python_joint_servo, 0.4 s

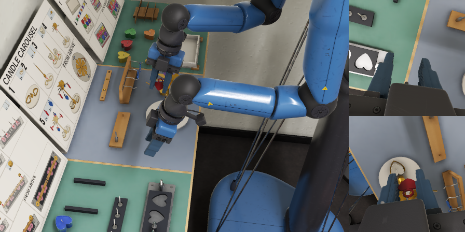R joints -38 9 99 0 -97 -44, 440 61 1005, 17 13 -98, 98 -16 15, 28. L joints 5 -13 112 0 -76 0, 436 246 952, 38 3 -92, 8 -100 0, 40. Torso joints 845. Base. Camera 296 1131 1954, 6 -71 -70, -99 -12 3
right.servo_j([-0.658, 0.161, 1.736, -0.004, -1.685, -0.768])
right.gripper.move(0.028)
left.servo_j([0.088, -0.232, 1.954, 0.005, -1.332, -0.004])
left.gripper.move(0.040)
torso.move(0.845)
base.move(0.000, 0.000, 0.000)

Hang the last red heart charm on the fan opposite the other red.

right.servo_j([-0.718, 0.256, 1.482, 0.006, -1.701, -0.848])
right.gripper.move(0.025)
left.servo_j([0.086, -0.234, 1.956, 0.004, -1.332, -0.002])
